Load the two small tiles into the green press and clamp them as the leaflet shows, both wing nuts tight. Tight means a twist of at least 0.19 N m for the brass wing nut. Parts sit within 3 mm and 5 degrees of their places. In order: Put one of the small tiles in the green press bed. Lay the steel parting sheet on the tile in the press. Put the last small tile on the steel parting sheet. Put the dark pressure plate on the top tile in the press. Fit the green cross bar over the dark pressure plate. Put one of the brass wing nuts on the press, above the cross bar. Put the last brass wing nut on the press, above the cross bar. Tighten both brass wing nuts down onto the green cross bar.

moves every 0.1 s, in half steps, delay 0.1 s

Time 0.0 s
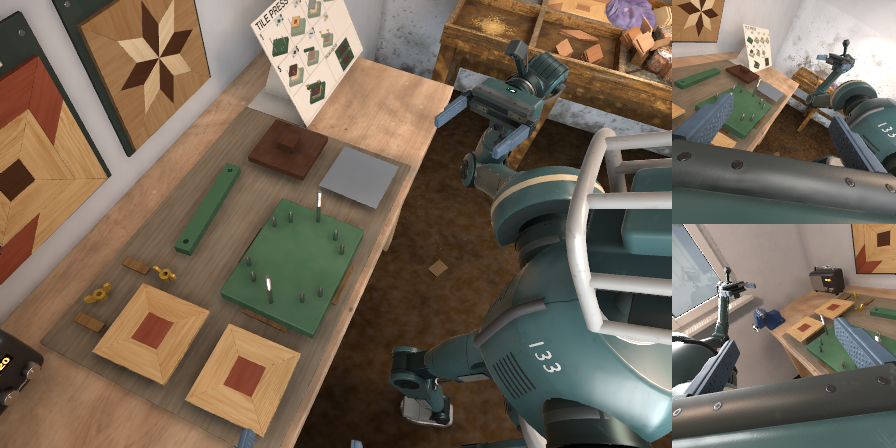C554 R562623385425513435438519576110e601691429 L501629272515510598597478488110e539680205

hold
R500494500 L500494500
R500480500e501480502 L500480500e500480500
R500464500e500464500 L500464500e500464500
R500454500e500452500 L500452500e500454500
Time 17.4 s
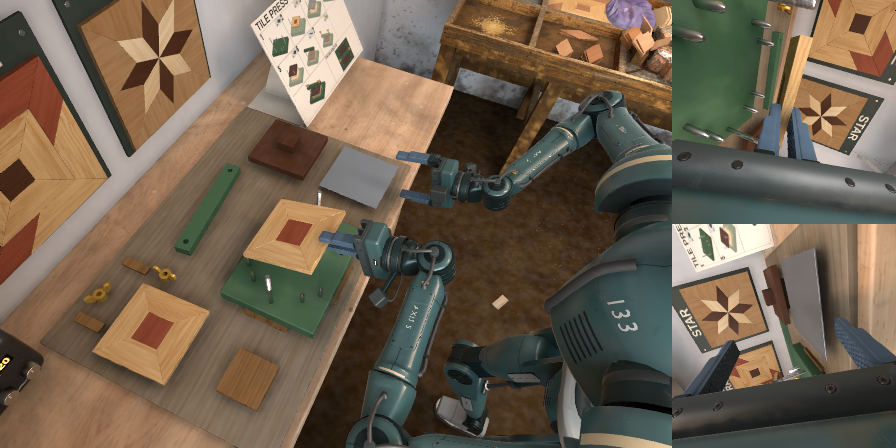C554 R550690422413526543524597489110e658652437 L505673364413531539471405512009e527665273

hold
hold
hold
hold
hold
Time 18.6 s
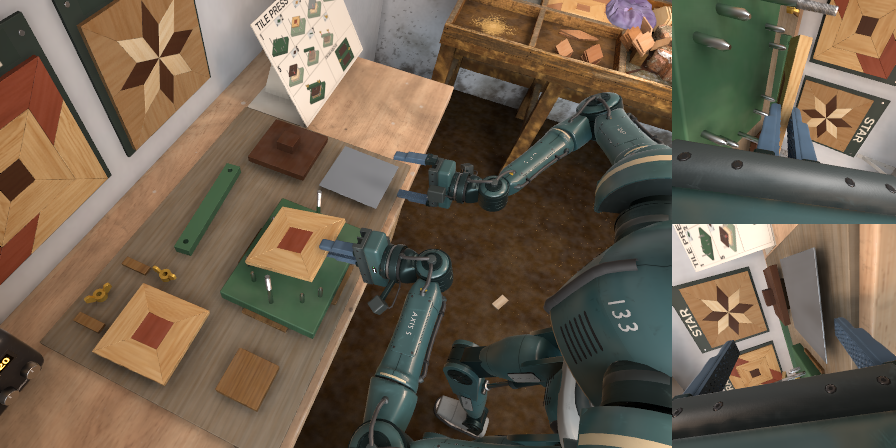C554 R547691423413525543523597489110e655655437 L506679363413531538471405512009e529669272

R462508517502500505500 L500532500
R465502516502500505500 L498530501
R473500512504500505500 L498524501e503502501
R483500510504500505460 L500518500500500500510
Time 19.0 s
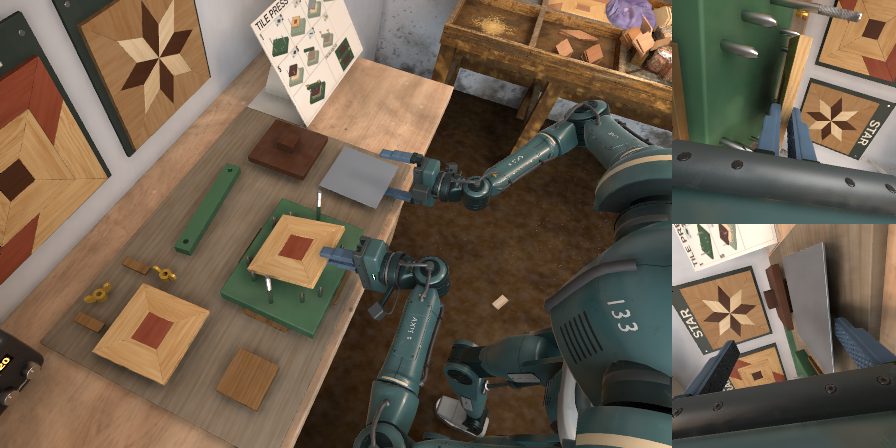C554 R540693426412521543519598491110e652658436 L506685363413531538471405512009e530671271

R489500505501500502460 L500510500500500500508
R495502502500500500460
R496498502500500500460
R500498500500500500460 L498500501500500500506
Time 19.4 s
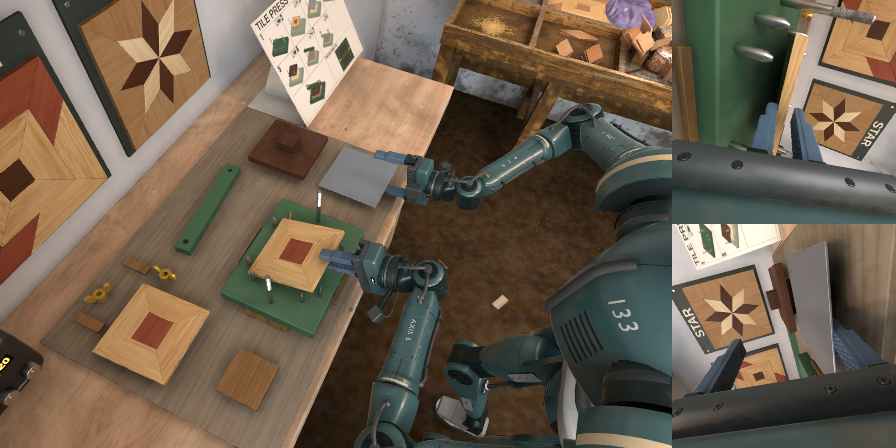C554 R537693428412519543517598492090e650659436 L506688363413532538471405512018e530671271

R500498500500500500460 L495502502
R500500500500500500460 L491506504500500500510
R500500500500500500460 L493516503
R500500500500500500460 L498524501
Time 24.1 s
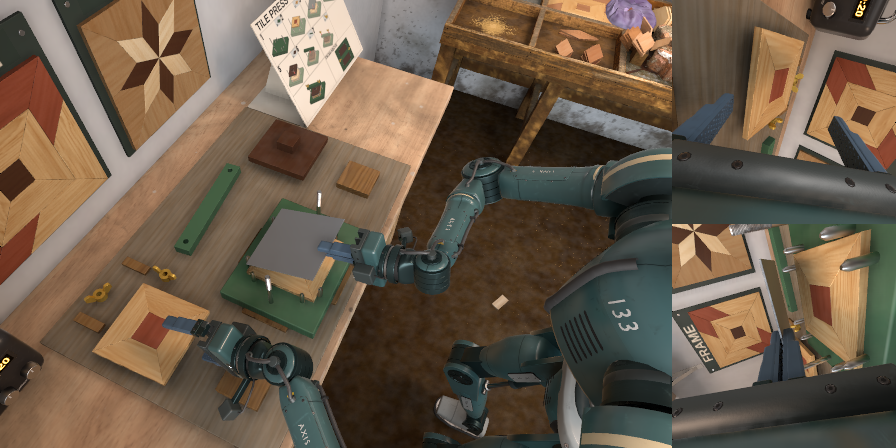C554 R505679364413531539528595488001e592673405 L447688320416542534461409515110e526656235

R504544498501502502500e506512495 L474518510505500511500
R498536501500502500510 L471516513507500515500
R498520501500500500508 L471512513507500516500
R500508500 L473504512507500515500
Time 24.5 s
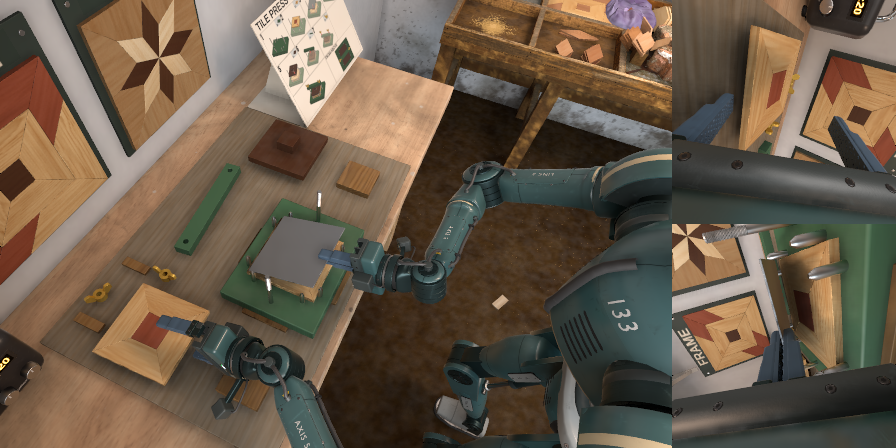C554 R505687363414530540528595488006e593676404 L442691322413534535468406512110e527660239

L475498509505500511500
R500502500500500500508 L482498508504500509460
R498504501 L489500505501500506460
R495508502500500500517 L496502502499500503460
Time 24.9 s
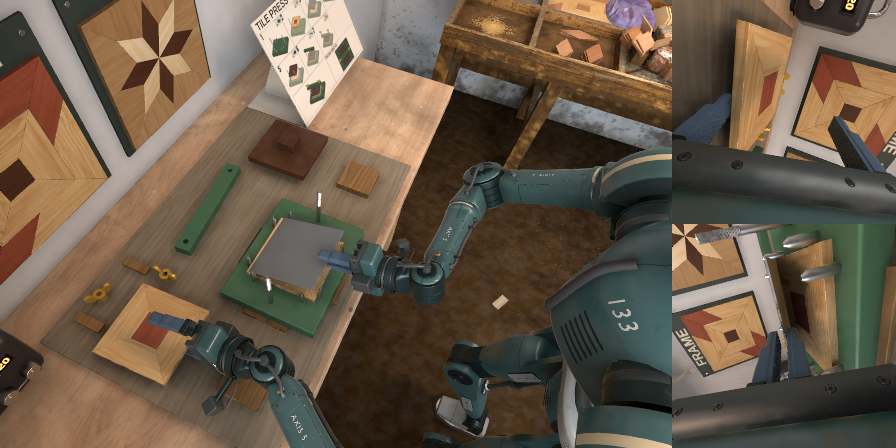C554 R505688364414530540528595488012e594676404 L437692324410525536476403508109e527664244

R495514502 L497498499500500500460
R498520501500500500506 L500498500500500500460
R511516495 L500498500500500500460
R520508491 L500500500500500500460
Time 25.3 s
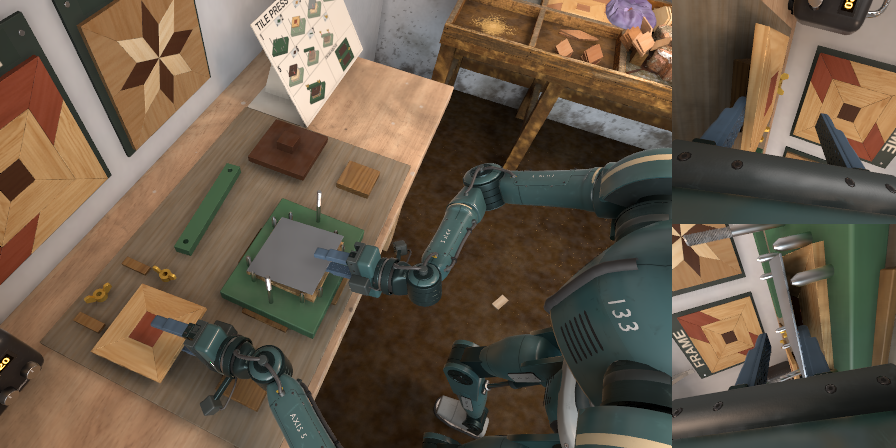C554 R504691364414530540528595488033e594677403 L436692325410524536477403508073e527665244

R526502489 L500500500500500500460
R527500488 L500500500500500500460
R524500489 L500500500500500500460
R519500494 L500500500500500500463
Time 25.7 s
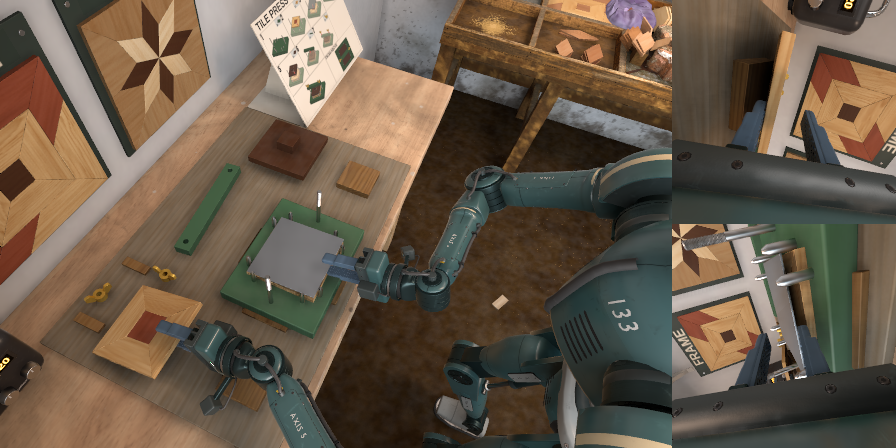C554 R509692362413530540528595488032e596679403 L436692325410524536477403508037e527665244

R509500496
hold
hold
hold
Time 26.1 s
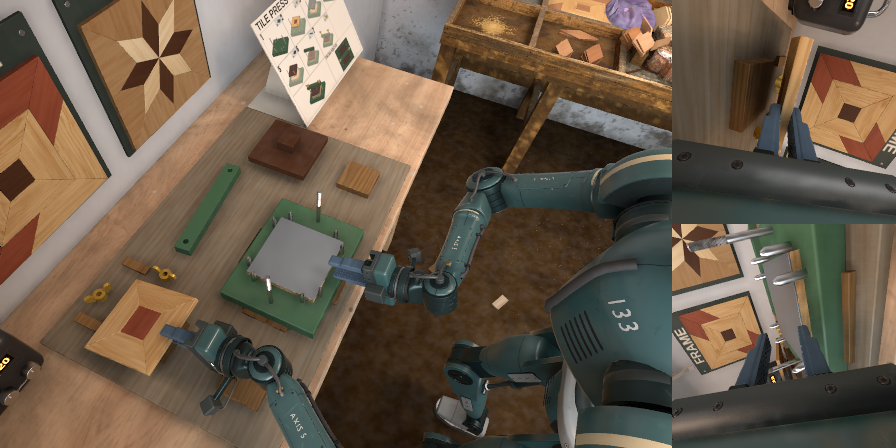C554 R511692361414530540528595488032e597679403 L436692325410525536477403508010e527665244

hold
hold
R500502500
hold
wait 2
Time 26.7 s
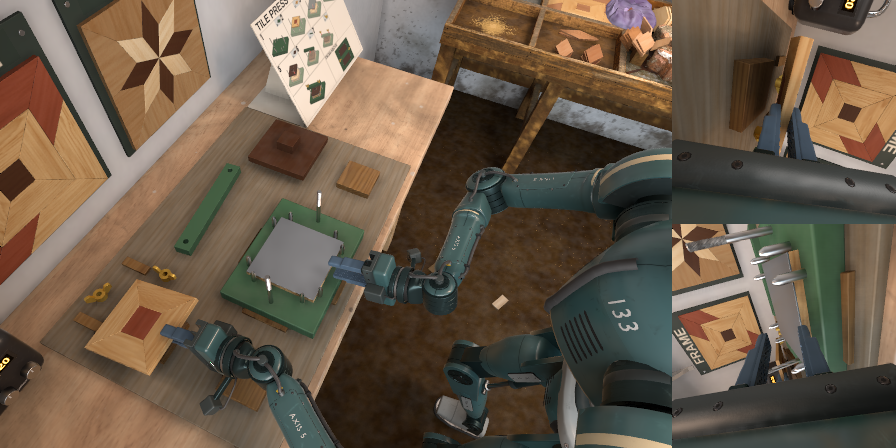C554 R511692361414530540528595488032e597680403 L436692325410525536477403508009e527665244

R514492496500500500506 L503476501
R523482496502500499515 L505450502
R518464520512494492500e500474533 L518424510
R501448552524486485508 L535416519500502500500
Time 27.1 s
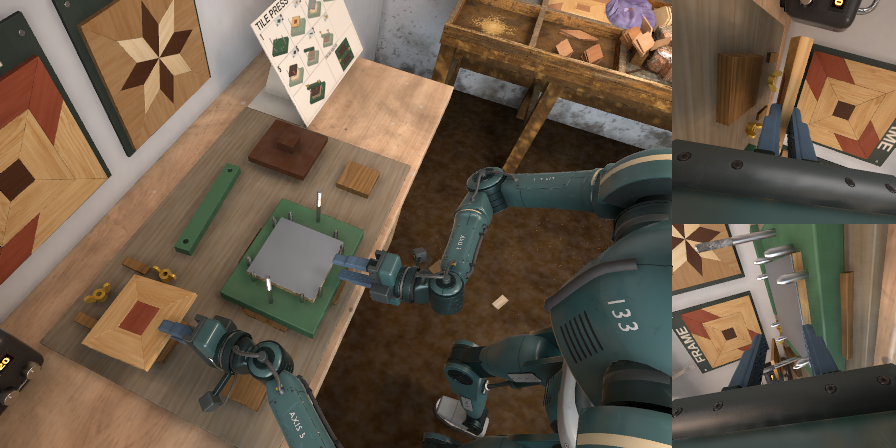C554 R514690360414531540529595489046e597680404 L437685325410525536477403508009e527662243

R488440576530480480500 L555426534e490468492
R481440585534480478504 L571442541
R478442589534480478500 L583462548499500498500
R477448589536478477504 L587474551499502498500
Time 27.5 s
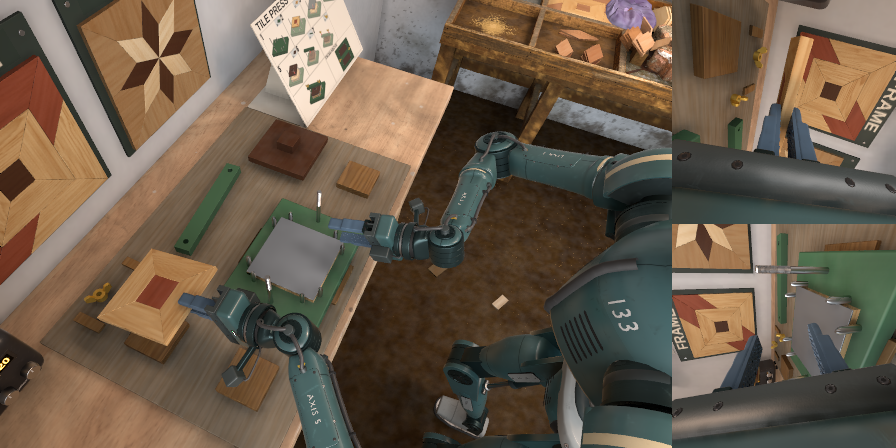C554 R511678376413535536542589515054e599666418 L450671332410525537476403509009e525656241

R474456593536478477500 L587478553499502498500
R474468597538478476503 L589480552501502497500
R473484602539476474500 L589480552501502497500e494502540
R474500604540474473504 L589482552499502498500
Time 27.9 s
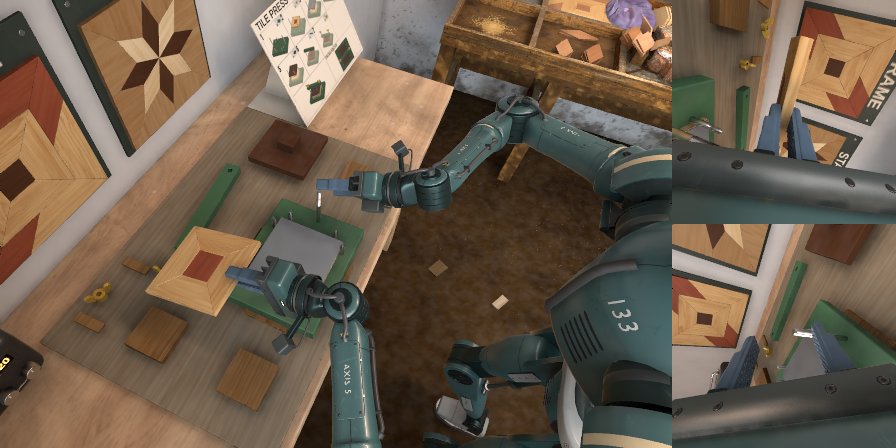C554 R506669396415541532552573545061e606651429 L469667343412528538474404509009e524657247

R474512604541476475500 L589480552
R474522604541476475504 L589480552499502498500
R474528604539476474500 L588482550
R476528603539476474503 L586488549499502498500
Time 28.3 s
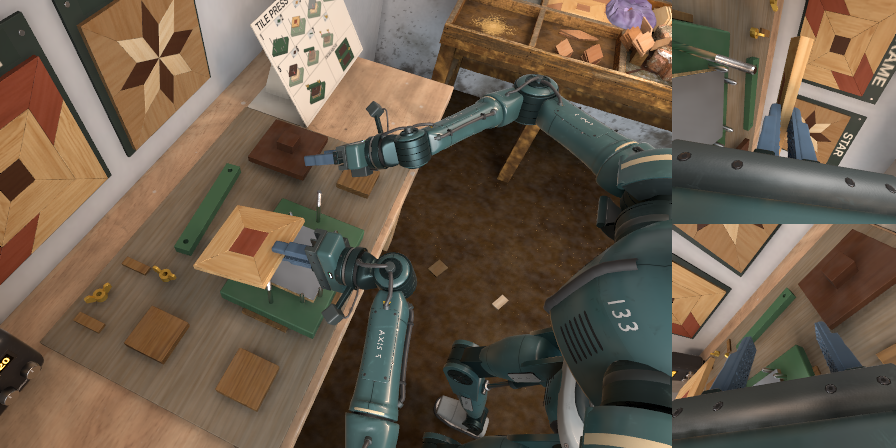C554 R500673421418549530552541575069e613640435 L490662355413530538472405511009e523659261

R475528601539476476500 L582502546e509510564
R476528598539476476503 L573520542500502500500e512512556
R477536589536478477500 L547544527
R480542577531482482500 L521564512
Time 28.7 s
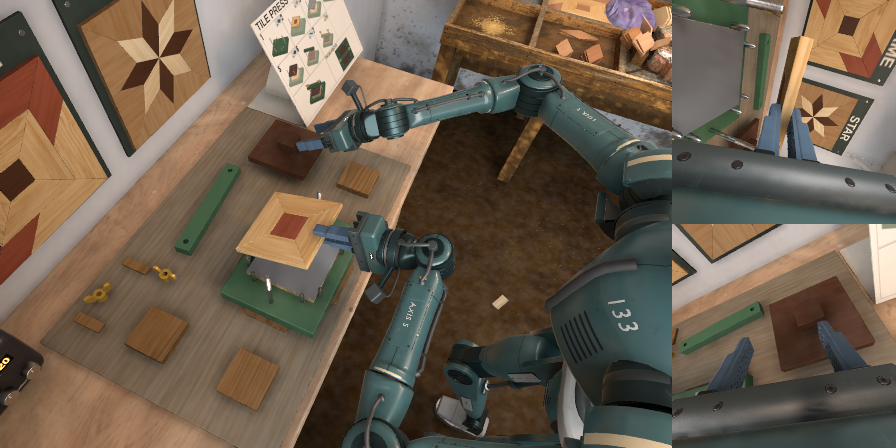C554 R495678440422555530544513589075e612637435 L504665363413530539472405511009e525661271

R488546547518490487500 L506564504
R497542517508496494500 L503548501
R500526500e494506496 L500524500
R502510499e497498499
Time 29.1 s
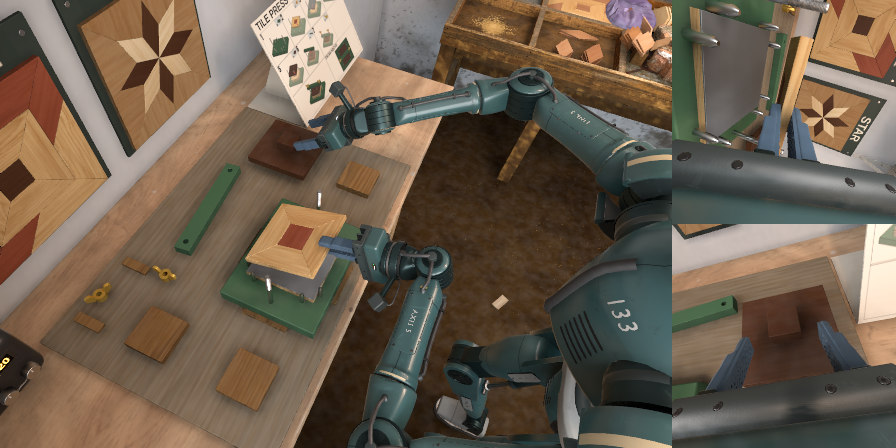C554 R493688449424557532538499592075e608637433 L505677364413531539472405511009e528667272

hold
L500498500500500500500
R498502501 L500502500
R488510503 L499520498
R477518508500502500500 L498538496
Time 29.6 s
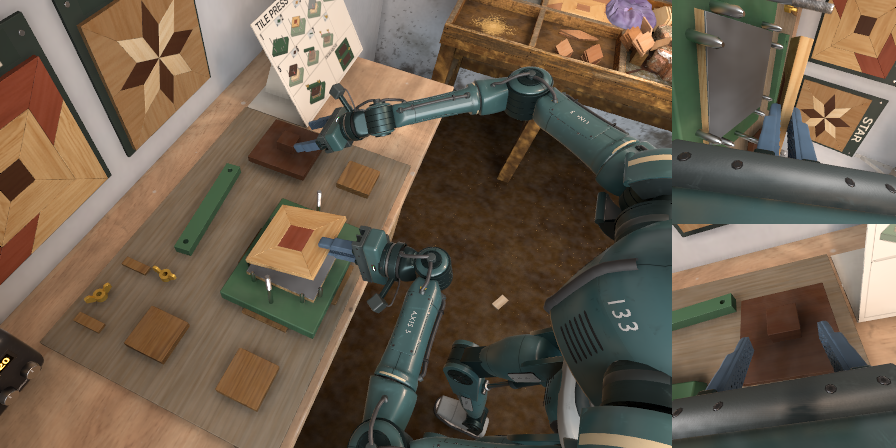C554 R493688449424557532538499592075e607637433 L505677364413531539471405512009e528667272

R466526511 L497542497
R458528514500502500500 L498536501499502498510
R463526515500502500500 L498522501500502500508
R470522511 L498510501500500500500
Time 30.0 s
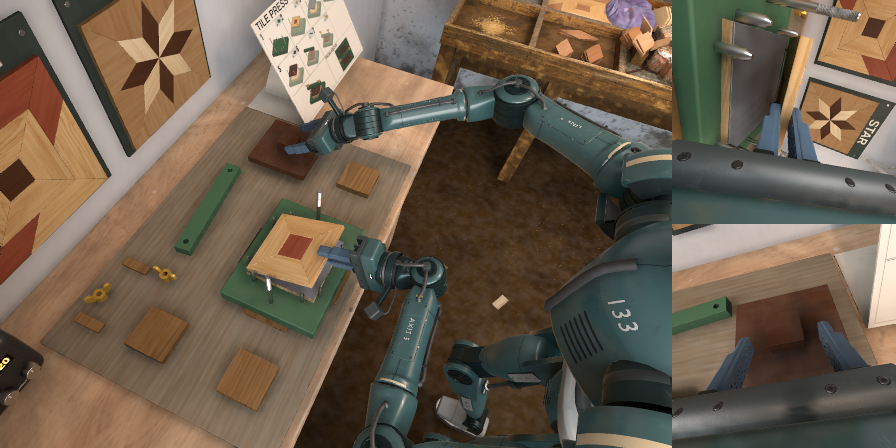C554 R486693451425557533539499592075e600640428 L505685363414531539471405512015e530670270

R480516509 L500502500
R485512507500500500460 L501498502500500500506
R491508504500500500460 L496502502
R495504502500500500460 L491508504500500500509
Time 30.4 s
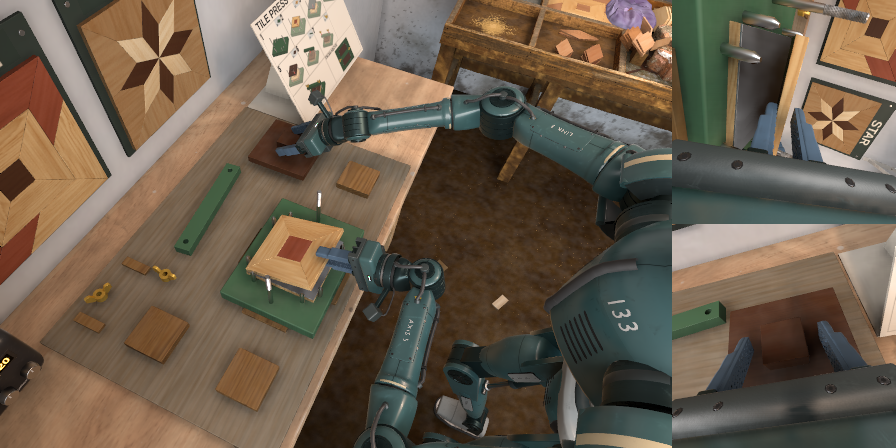C554 R481697453425557533540500592071e593643422 L504686364414531539471405512024e530671270

R498502501500500500460 L493518503
R500502500500502500460 L499524503e502504499
R500500500500502500460 L511520495e501504497
R500500500500500500490 L522510490
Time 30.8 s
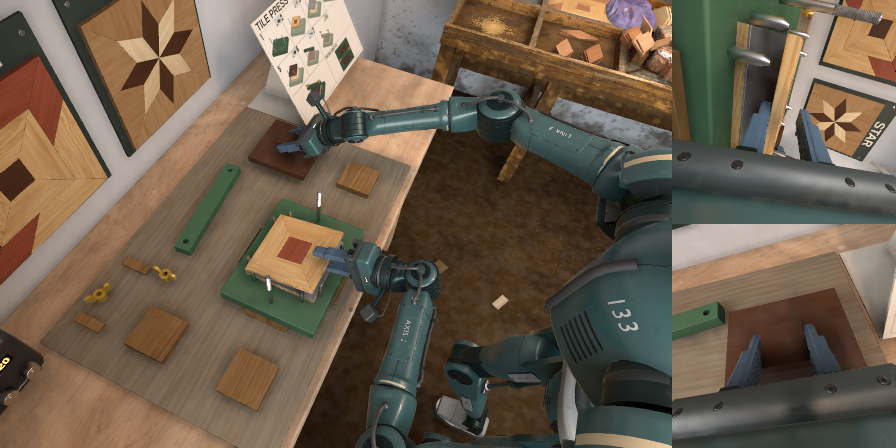C554 R481697453425557533540499592045e593643422 L503689364414531539471405512030e530671271

R500500500500500500490 L529504487
R500500500500500500490 L529502487
L526500489
L518500492
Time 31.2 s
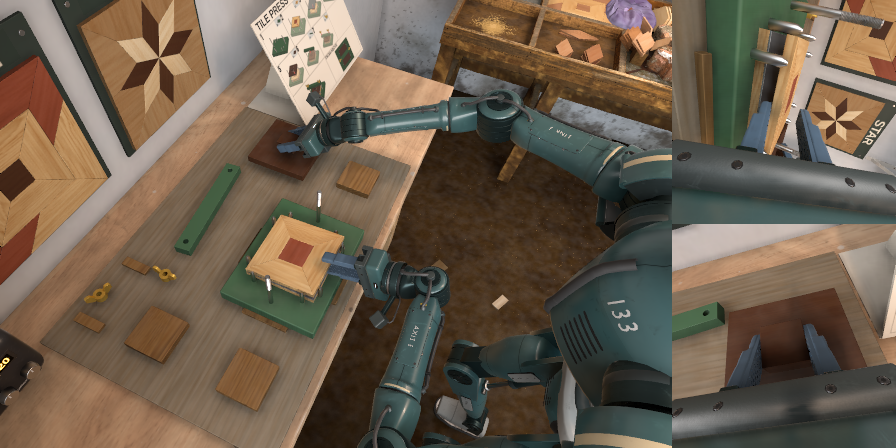C554 R481697453425557533540499591045e593643422 L509691362414531539471405512030e531673270

L511500495500500500503
L503502497500500500503
hold
L500500500
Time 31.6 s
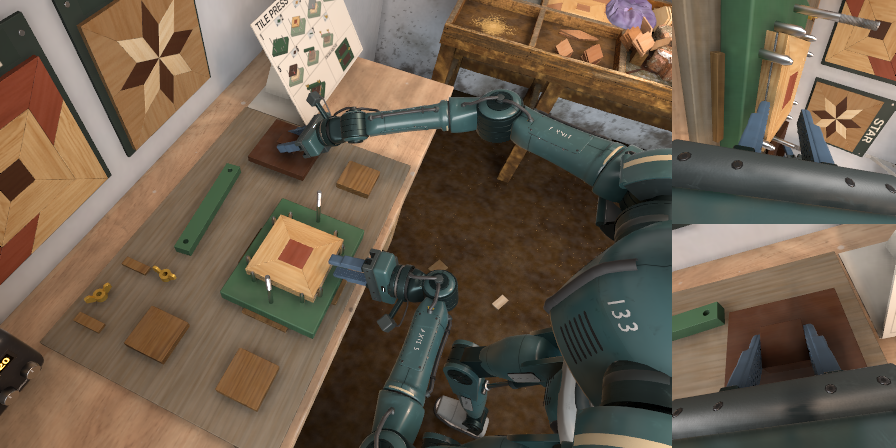C554 R481697453425557533540499591045e593643422 L511691360414531539471405512033e532674269

hold
hold
R500474500 L511492495500500500505
R501446497 L522482486496502502513
R500412491 L517472470482514508500
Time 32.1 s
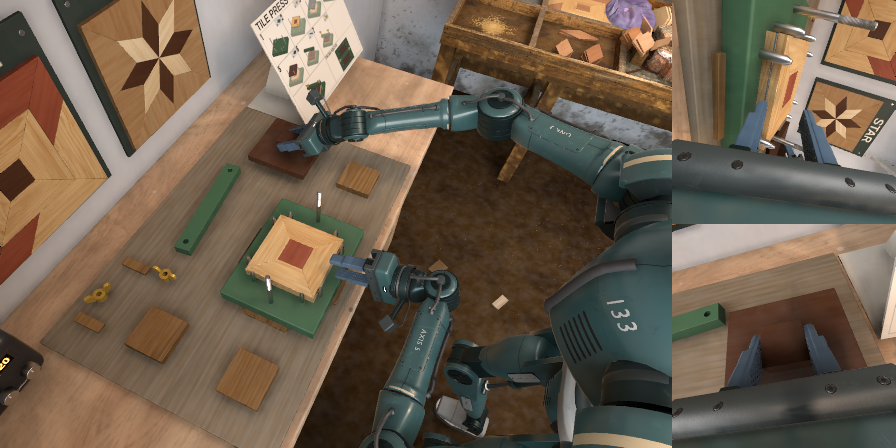C554 R481695453425557533540499591045e593642422 L513690360414531539471405512042e532674269

R503398477 L502466455466526517500
R504400454 L486466449457534522500e461432428
R506416431 L478468451453536523505
R511438412 L473470451453536523500
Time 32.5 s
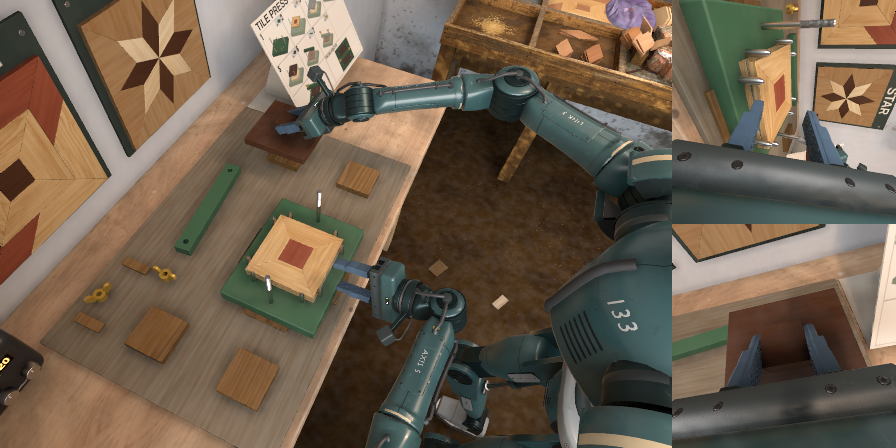C554 R482675446425557533540499591045e597633426 L513683351418532548488409540050e526666259

R512458400500500500500e500470500 L475472450453536523500
R511472392e490478493 L475470450451536522500
R510476390e483482488 L475470450451536522504
R513478391500500500500e477484482 L476472447452538524500
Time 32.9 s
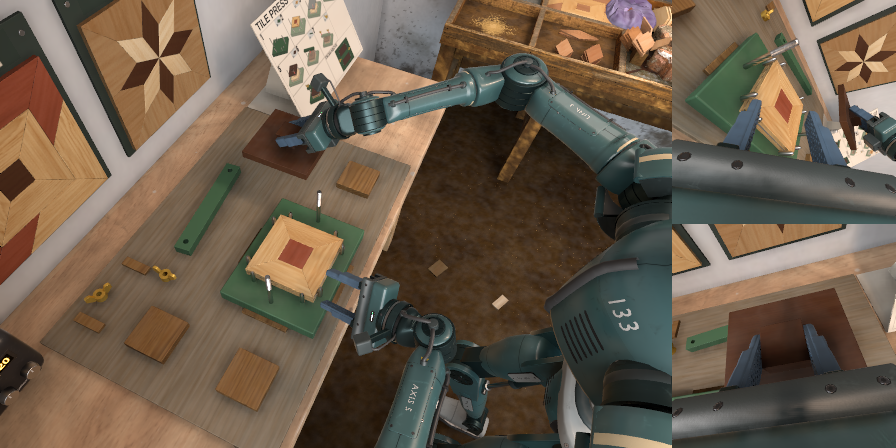C554 R484666425425557534541499591045e597626427 L507677340426537557517429568055e522649241

R513478391e475484478 L476474447452538524500
R512476389500500500500e471484474 L476470447452536524500
R511476392e466484469 L476470447452536524505
R512478394e465486465 L476472447451538522500
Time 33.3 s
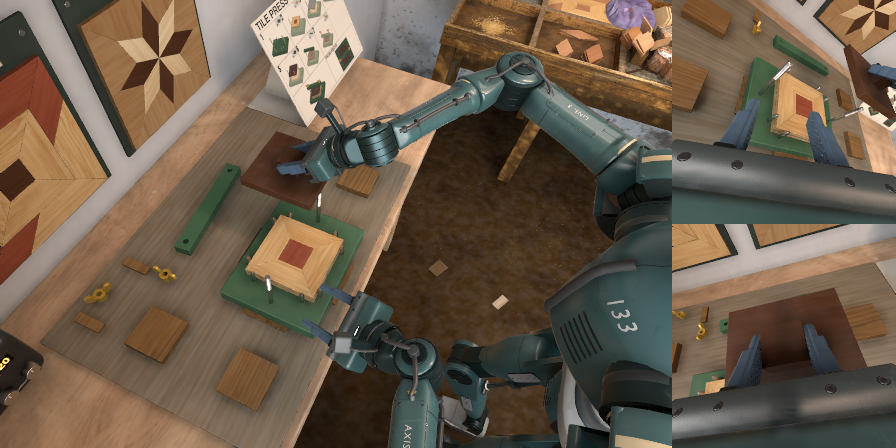C554 R487661399425557534541499591045e591622421 L502670328436547561551466579060e528630221

R512482394e462486460 L474474448453536521500
R511494397e460490454 L480478456461530520500
R509510404500502500500 L485482467472522515500
R507540429 L492490482484514507500
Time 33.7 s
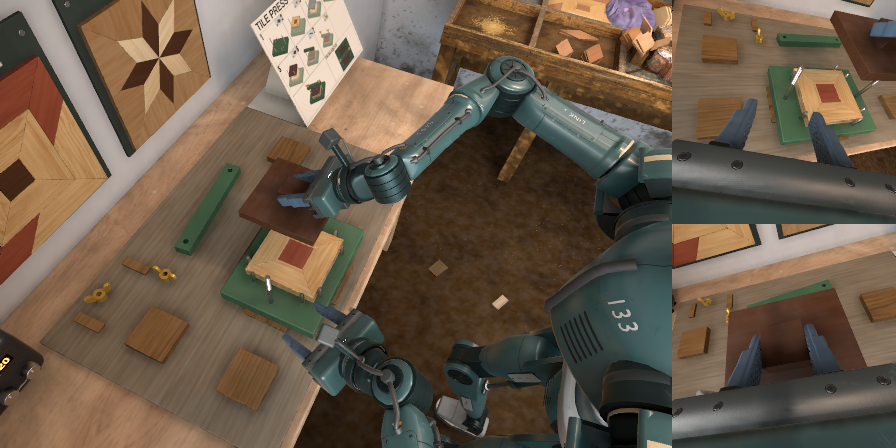C554 R488659380425557534541499591045e585620414 L498666319442555561569494572060e534622213

R505566454
R502580479 L500500500498500501500
R501578493
R502566499
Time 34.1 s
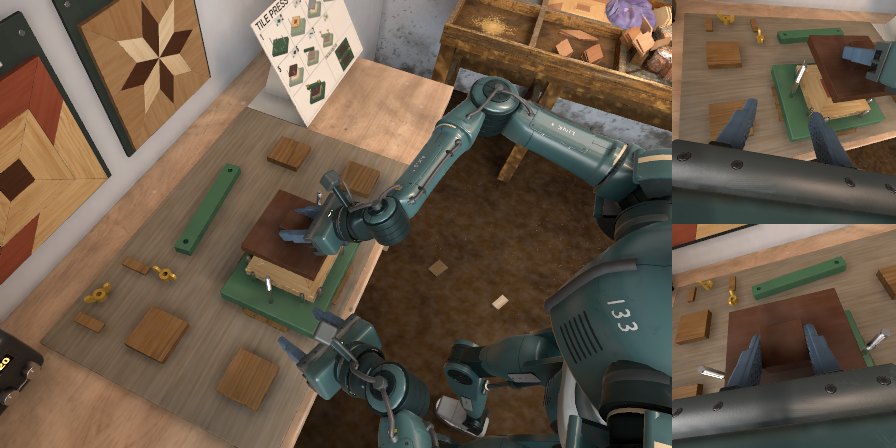C554 R489673371426557535542499591045e579626408 L497665318443557560572499569060e536621211

R503548501
R501526502
hold
L500500500
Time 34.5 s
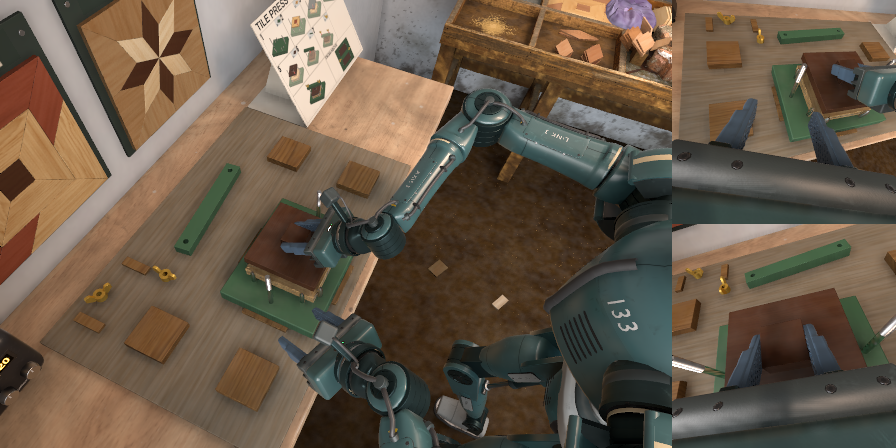C554 R489682372426557535542499591045e578632407 L497665318443557560572499569060e536621211

hold
hold
hold
L500502500
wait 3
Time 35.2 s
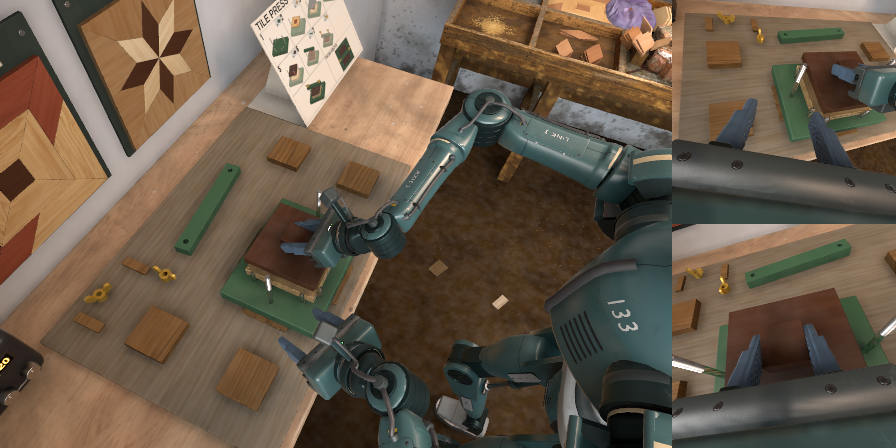C554 R489682372426557535542499591045e578632407 L497665318443557560572499569060e535621211

R500506500
R499514498
R499522498498498501500
R499522498
R501520502
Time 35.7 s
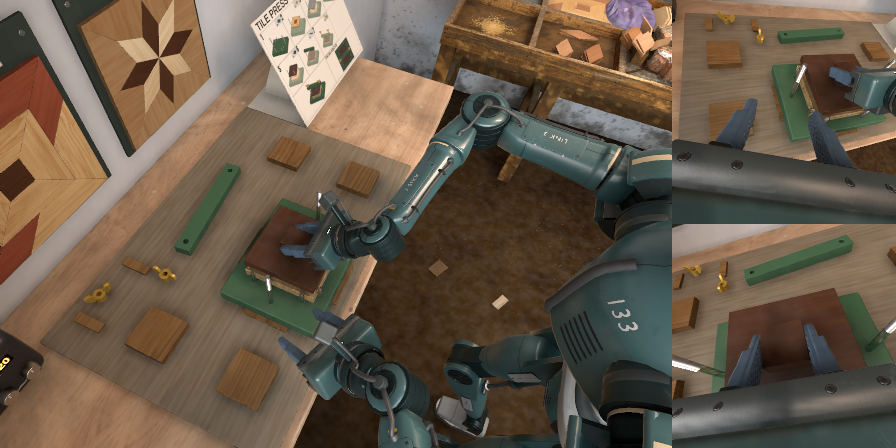C554 R489686371425557534541500591045e578635407 L497665318443557560572499569060e535621211

R500516500
hold
hold
hold
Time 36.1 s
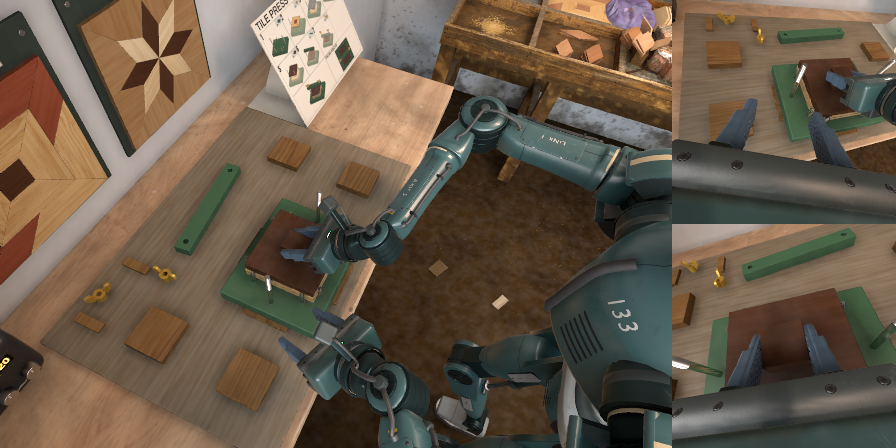C554 R489688372425557534541500591045e578636407 L497665318443557560572499569060e535621211

R500502500500500500521
hold
hold
hold
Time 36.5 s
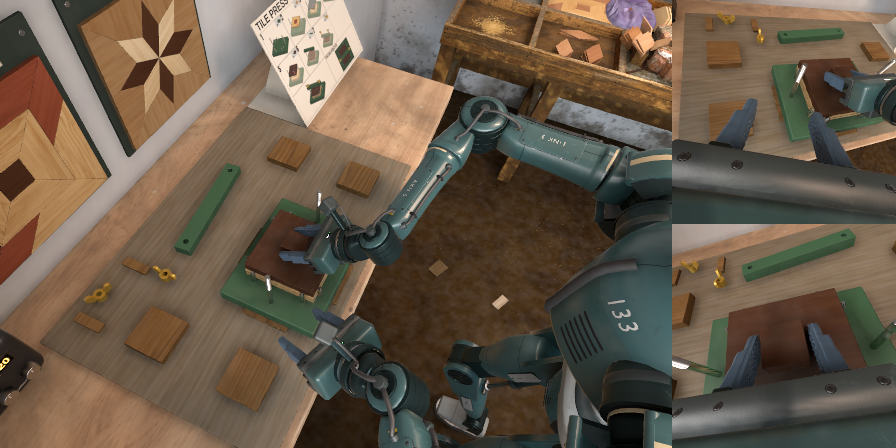C554 R489688372425557534541500591059e578636407 L497665318443557560572499569060e535621211

hold
hold
R502492499
R505476498
R510454502496504500503
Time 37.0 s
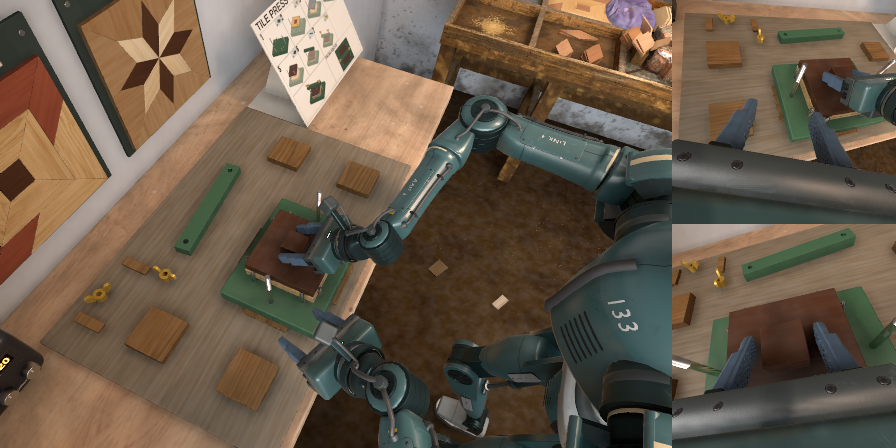C554 R489687371425557534541500591066e578636407 L497665318443557560572499569060e535621211

R514436511489512496500
R514434527481526493500e508460512 Le500502500
R511442543471540489500
R509454555464548488495
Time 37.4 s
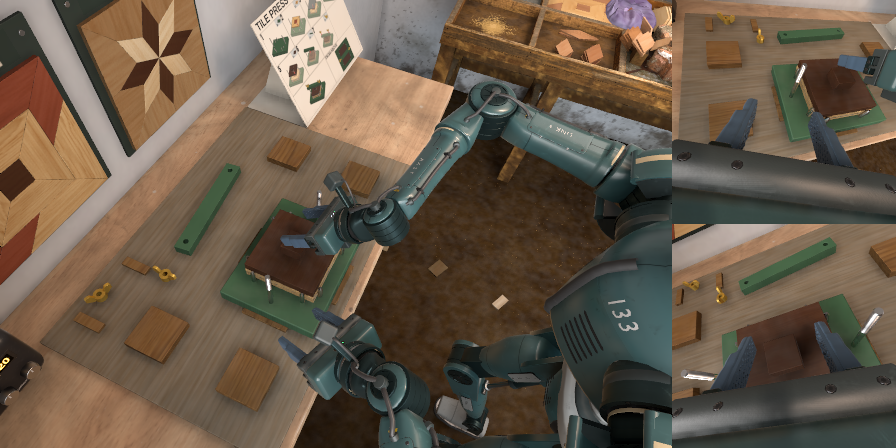C554 R492673376434565538557510582069e580628409 L497665318443557560572499569060e535621211

R509464559462550489500
R508474558462550489496
R508482556461548487500
R509490553461548487500
